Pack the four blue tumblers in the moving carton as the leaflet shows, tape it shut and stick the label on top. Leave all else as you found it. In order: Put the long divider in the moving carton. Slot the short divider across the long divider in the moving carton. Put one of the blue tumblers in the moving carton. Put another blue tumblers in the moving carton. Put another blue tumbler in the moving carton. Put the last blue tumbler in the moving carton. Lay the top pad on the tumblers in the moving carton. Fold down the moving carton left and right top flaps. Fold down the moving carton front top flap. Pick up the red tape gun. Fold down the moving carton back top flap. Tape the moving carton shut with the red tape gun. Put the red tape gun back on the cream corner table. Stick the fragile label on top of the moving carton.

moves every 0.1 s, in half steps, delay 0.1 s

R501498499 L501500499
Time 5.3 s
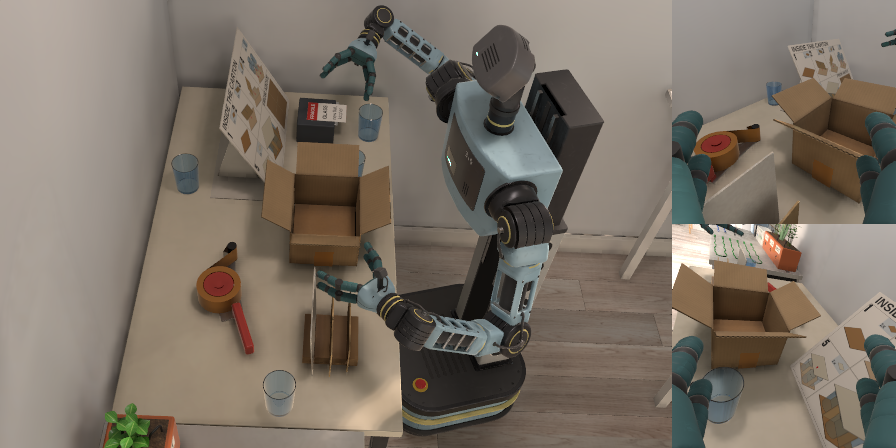C550 R524835656461528413410471532112t519434631i519566631m481566631r481434631e609852677 L521839504438511577578501563112t519566631i519434631m481434631r481566631e615873487

R501496499 L501496499
R503488500e500490500 L503488500e500490500
R503478500e500478500 L503478500e501478501
R503464500e501464499 L503466500e501464501
R501454499e500454500 L501454499e500454500
R501444499e499448501 L501442499e497448497
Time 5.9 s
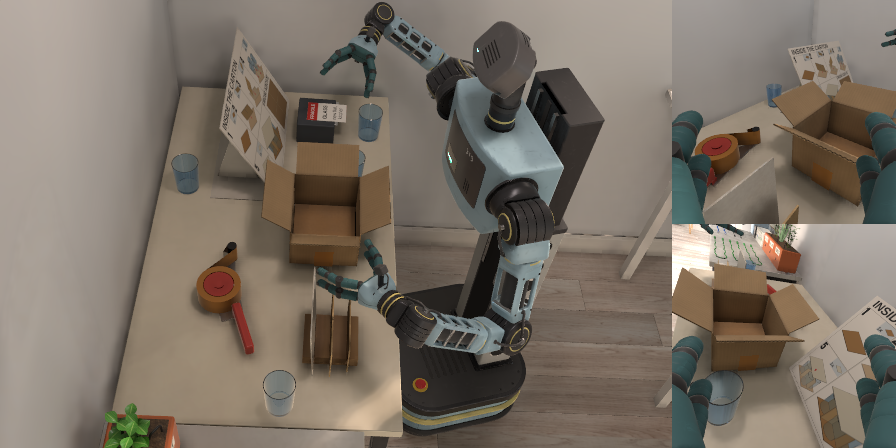C550 R524831656461528413410472532112t519434631i519566631m481566631r481434631e609849677 L521835504438511577578501563112t519566631i519434631m481434631r481566631e615870487

R501436499e497446503 L501436499e496446496
R503440500e499448501 L503442500e497448497
R503446500e499450501 L503448500e500450500
R503450500e500450500 L503450500e500450500
R501448499e500450500 L501448499e500450500
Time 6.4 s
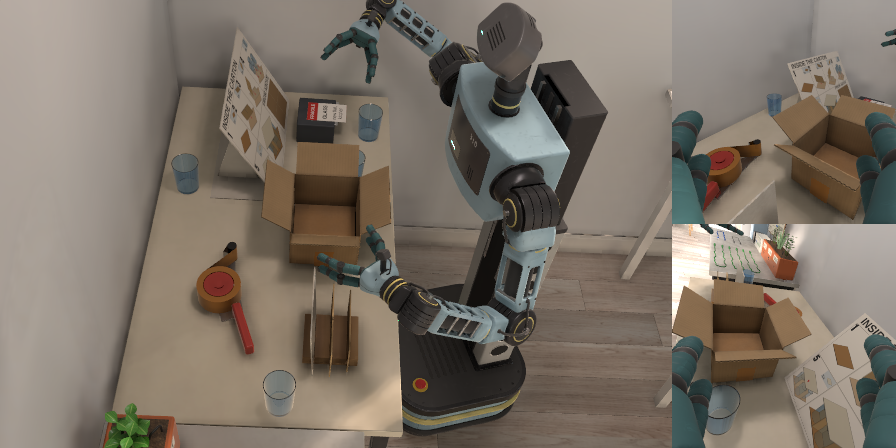C550 R524818656461528413410471532112t519434631i519566631m481566631r481434631e608835677 L521821504438511577578501563112t519566631i519434631m481434631r481566631e614856487

R501450499e500450500 L501450499e500450500
R501450499e500450500 L501450499e500450500
R501448499e500450500 L501448499e500450500
R503450500e500450500 L503450500e500450500
R503450500e500450500 L503450500e500450500
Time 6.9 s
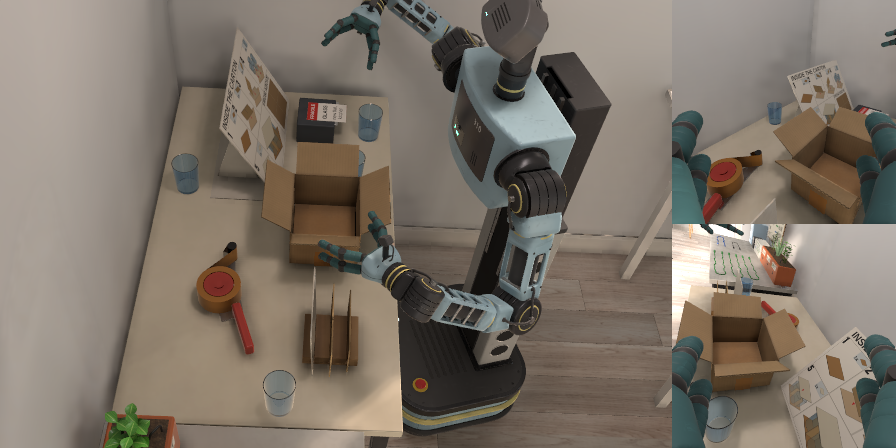C550 R524806656461528413410472532112t519434631i519566631m481566631r481434631e608823677 L521810504438511577578501563112t519566631i519434631m481434631r481566631e614845486

R503452500e501452499 L503452500e501452501
R501452499e500452500 L501452499e500450500
R501452499e500452500 L501452499e501452501
R501448499e500450500 L501450499e500450500
R503448500e500450500 L503450500e500450500
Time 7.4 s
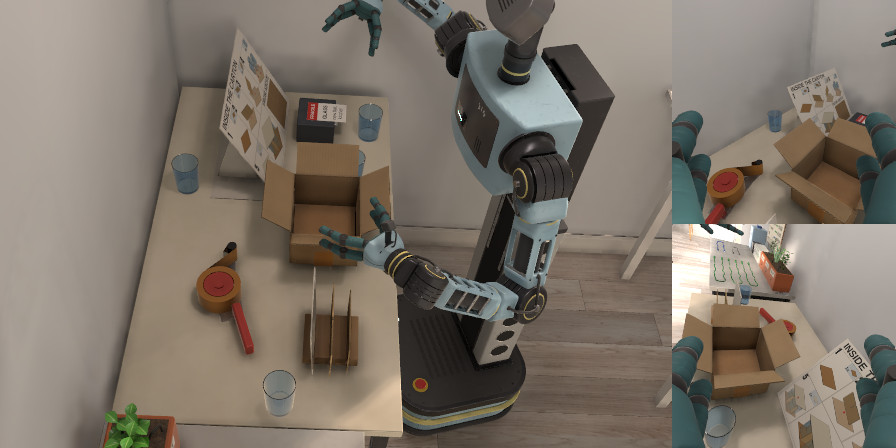C550 R524795656461528413410472532112t519434631i519566631m481566631r481434631e608812677 L521799504438511577578501563112t519566631i519434631m481434631r481566631e614834487

R503450500e500450500 L503450500e501450501
R503450500e500450500 L503450500e500450500
R501450499e500450500 L501450499e500450500
R501456499e503452497 L501456499e503452503
R501466499e504458496 L501468499e505458507
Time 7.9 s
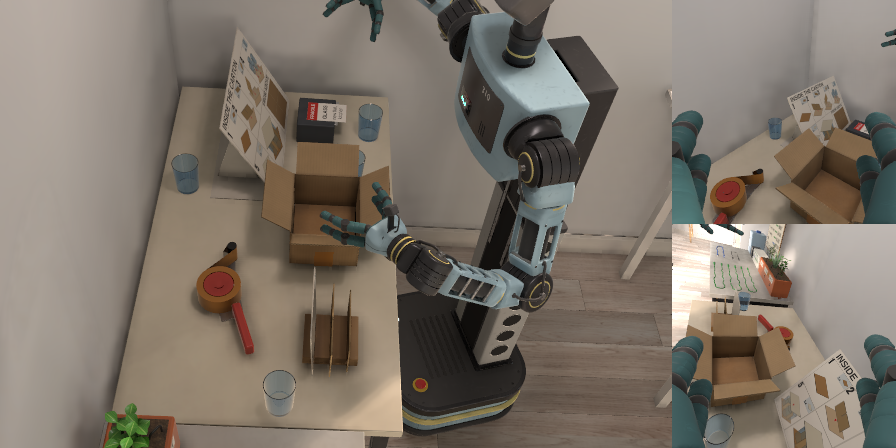C550 R524784656461528413410472532112t519434631i519566631m481566631r481434631e608801677 L521788504438511577578501563112t519566631i519434631m481434631r481566631e614823487

R503480500e504474496 L503482500e505472507
L503492500
hold
hold
R498504490t500506500i500494500m500494500r500506500 L503506491496500496500t500494500i500506500m500506500r500494500
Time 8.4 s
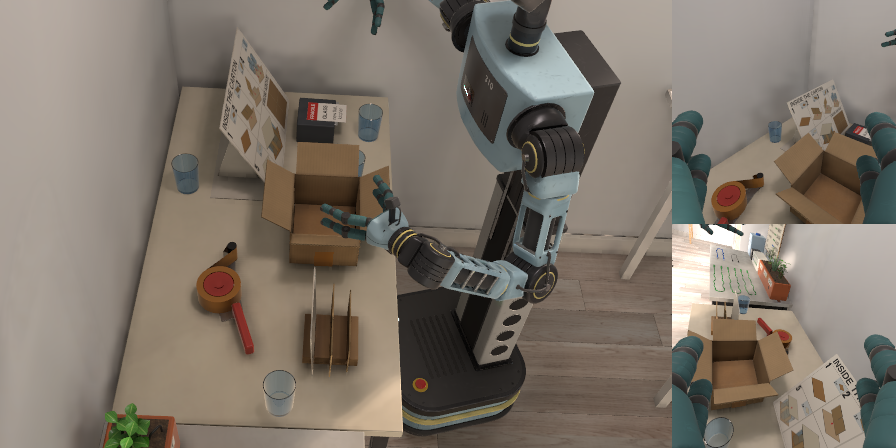C550 R524781656461528413410472532112t519434631i519566631m481566631r481434631e609798676 L521785505438511577578501563112t519566631i519434631m481434631r481566631e615819488

R493512478500498497500t500512500i500488500m500488500r500512500 L506518481490502490500t500488500i500512500m500512500r500488500
R486528457501494493500t500512500 L511540464481504480500t500488500i500512500m500512500r500488500
R476540437502492489500t500511500i500489500m500489500r500511500 L515558448472506469500t500489500i500511500m500511500r500489500
R470554420504490487500t500511500i500489500m500489500r500511500 L519576436462508459500t500489500i500511500m500511500r500489500
R465562411502490486500t500511500i500489500m500489500r500511500 L520586428456510454500t500489500i500511500m500511500r500489500
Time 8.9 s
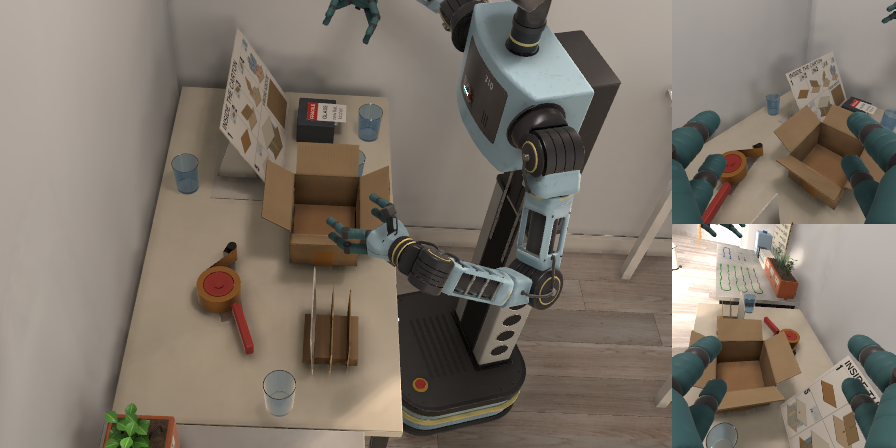C550 R519788646466531411407477527084t519451631i519551632m481551632r481449632e607798677 L524795496444534576580497560085t519550631i519449631m481449631r481551631e616814478

R465566405504490484500t500511500i500489500m500489500r500511500 L523592428454510449500t500489500i500511500m500511500r500489500
R469568404504490484500t500511500i500490500m500490500r500510500e467494515 L526594434454510449500t500489500i500511500m500511500r500489500e490450437
R475570403506488484500t500511500i500489500m500489500r500511500 L531598455454514449500t500489500i500511500m500511500r500489500e488458451
R481572403508488486500t500512500i500489500m500489500r500511500 L537600475456516451500t500488500i500511500m500511500r500489500e495454452
R486574403508488486500t500512500i500489500m500489500r500511500 L550596481453520457500t500488500i500512500m500512500r500488500e509448452
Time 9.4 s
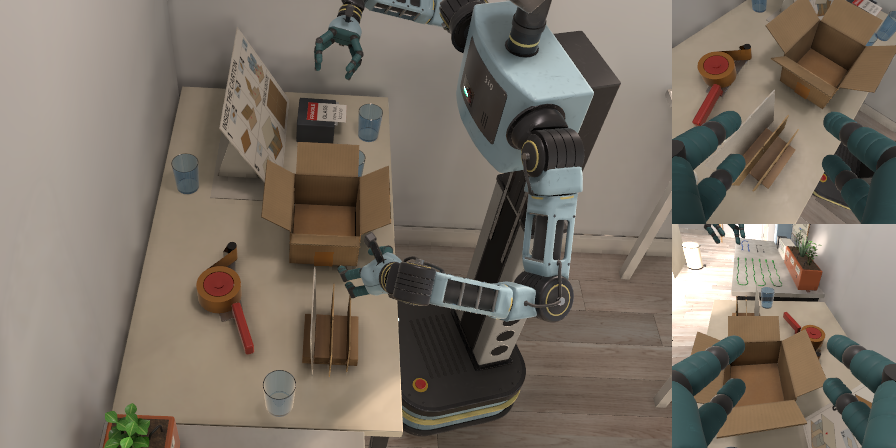C550 R513802627478536410403487519055t519466632i519537632m481537632r481463632e601798679 L529816484469572563583488555055t519534631i519463631m481463631r481537631e615806466

R492574403508488486500t500513499i500488499m500488499r500512499 L563588474451522468500t500488500i500512500m500512500r500488500
R498574402511488485500t500508499i500487499m500487499r500513499 L573574453448524482500t500487500i500513500m500513500r500487500
R501574402511488485500t500506500i500488500m500488500r500512500 L577560435447526495500t500494500i500513500m500513500r500487500
R502574404514486488500t500504500i500495500m500495500r500505500 L581550422446528502500t500494500i500506500m500506500r500494500
R506576405515482490500t500501500i500498500m500498500r500502500 L580546419446528505500t500496500i500506500m500506500r500494500e579456488
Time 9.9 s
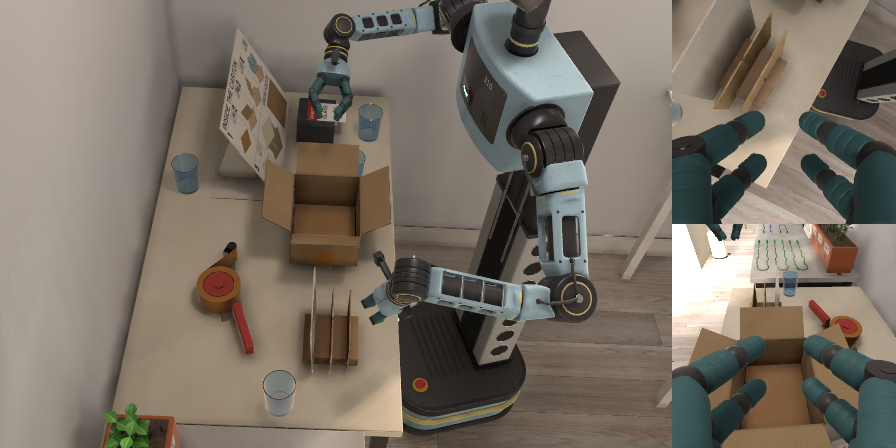C550 R511821602493545411400498507023t519481631i519520631m481520631r481480631e585798682 L545835472491595529590495543020t519518631i519481632m481481632r481519632e626793457

R512576408524476495500t500506499i500492498m500492498r500508498 L575542425449528505500t500495499i500505498m500505498r500495498e576464500
R519576412533468500500t500501500i500499500m500499500r500501500 L567538434455524505500t500491496i500513495m500513495r500487495e570474507
R527568421538464506500t500504499i500493498m500493498r500507498 L550528449466518504500t500500499i500502500m500502500r500498500e553482511
R527558432539464508500t500498501i500501501m500501501r500499501 L535518465476512502500t500502501
R524542451531470507500 L519508482
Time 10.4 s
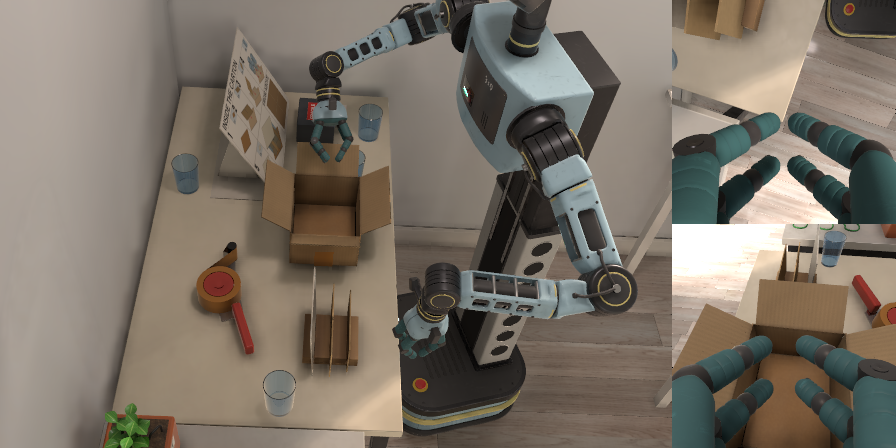C550 R515838583513564425401500483014t519485630i519515630m481515630r481485630e566802674 L558843457490599500596510526009t519513630i519488630m481488630r481512630e640787458

R516528468521478506500
R511514485513488504500t500499500 L503500500
R504504496506496503500i500501500m500501500r500499500
hold
hold
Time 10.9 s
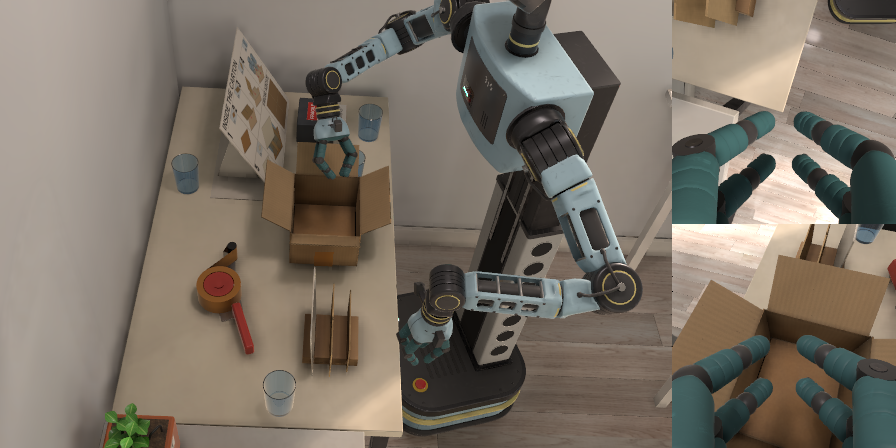C550 R517842579518572433404500473019t519482631i519517631m481517631r481483631e561803670 L559844456490599497596510525013t519514631i519486631m481486631r481514631e641787458

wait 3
R503500503 L503498503
hold
hold
R503498503
hold
hold
B501500495
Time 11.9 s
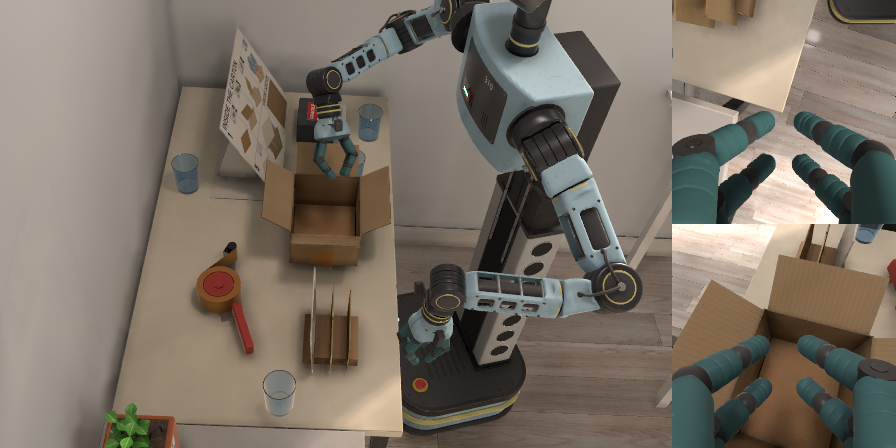C550 R517842579518572433404500473019t519482631i519517631m481517631r481483631e561803670 L559844456490599498596510525013t519514631i519486631m481486631r481514631e641787458

B504498482
B509496465
B513495450
R496502504 B515494441
B515493439
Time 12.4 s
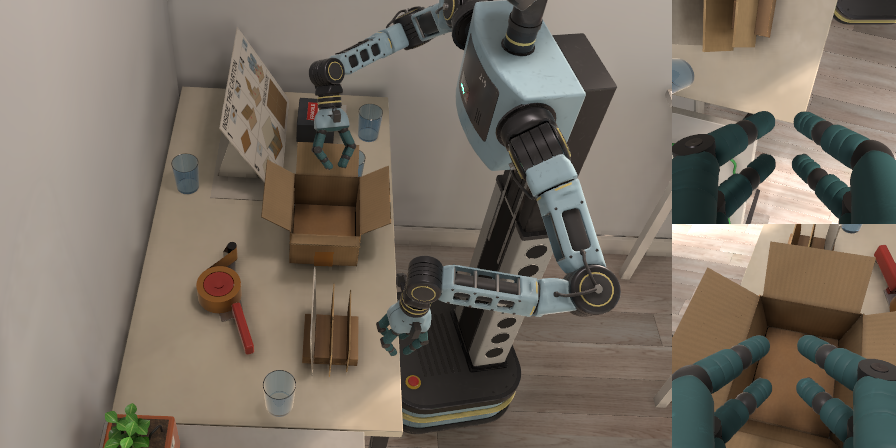C550 R514842592510572432401500485019t519482631i519517631m481517631r481483631e570803678 L541844464490599499599511514013t519514631i519486631m481486631r481514631e619787457

B514494445
B511495456
B506497472
hold
hold
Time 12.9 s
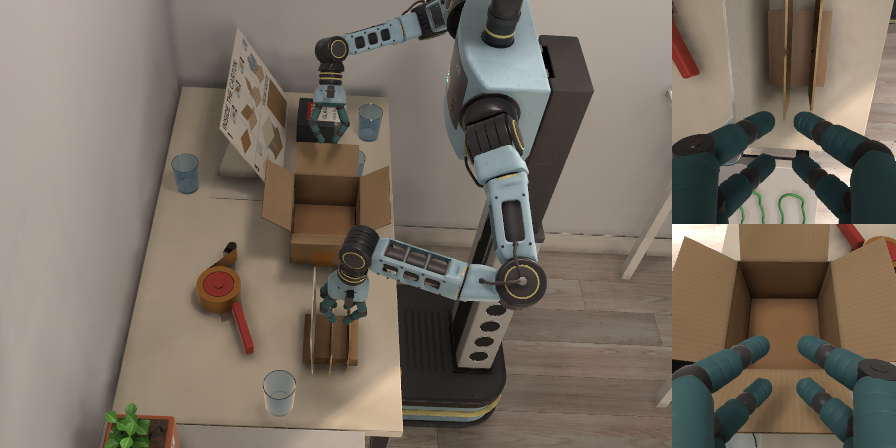C550 R512842610499572431400500501019t519482631i519517631m481517631r481483631e580803685 L518844480490599500599510497013t519514631i519486631m481486631r481514631e598787459

hold
hold
hold
L500498503
hold
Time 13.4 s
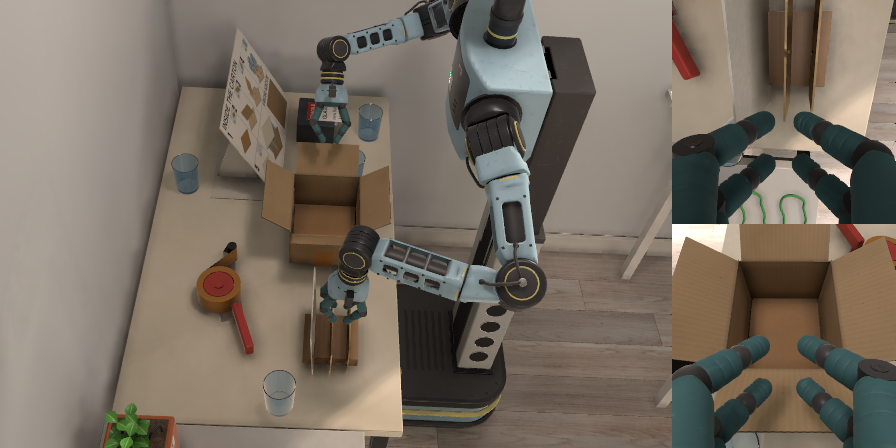C550 R512842609499572431400500501019t519482631i519517631m481517631r481483631e579803685 L518844479490599500599510498013t519514631i519486631m481486631r481514631e598787459

hold
hold
hold
hold
L501512501
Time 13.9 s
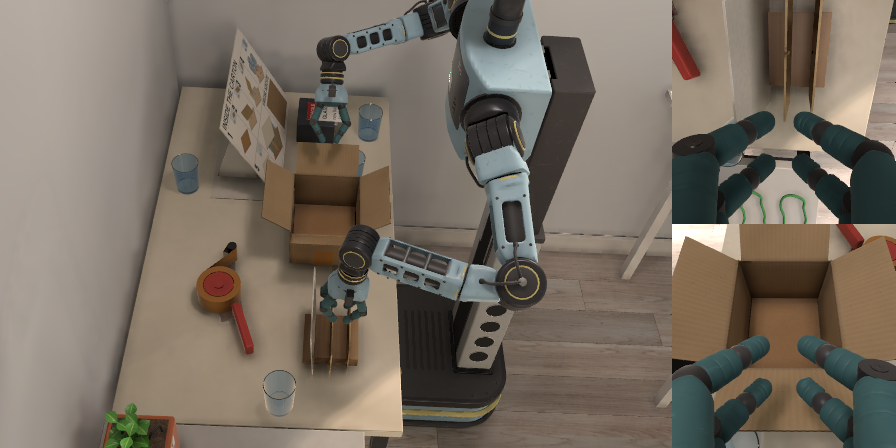C550 R512842609499572431400500501019t519482631i519517631m481517631r481483631e579803685 L519844479490599500599510498013t519514631i519486631m481486631r481514631e598787459

L500528503
L499556504500500503500
L497580506e492508503
L497598509499502504500e485508502
L496602507499502504500e479508502
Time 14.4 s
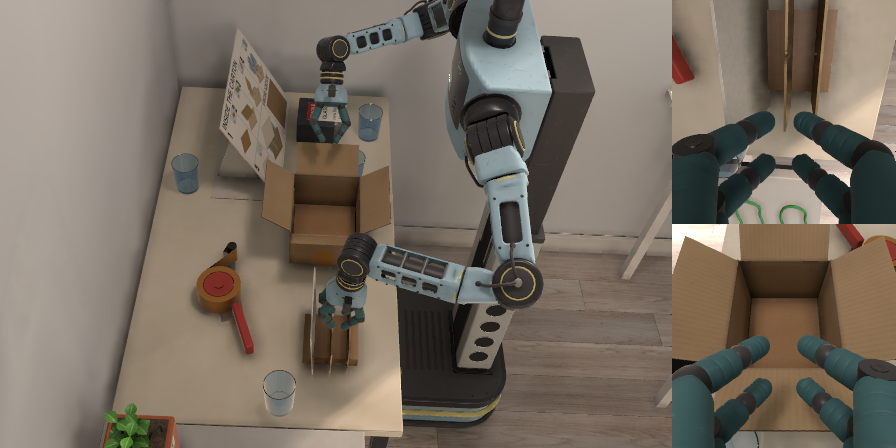C550 R512842609499572431400500501019t519482631i519517631m481517631r481483631e579803685 L518855480489599500599511498013t519514631i519486631m481486631r481514631e596789459

L496592504e476510502
L496576502
L496558502
L497542503e488514508
L499524501
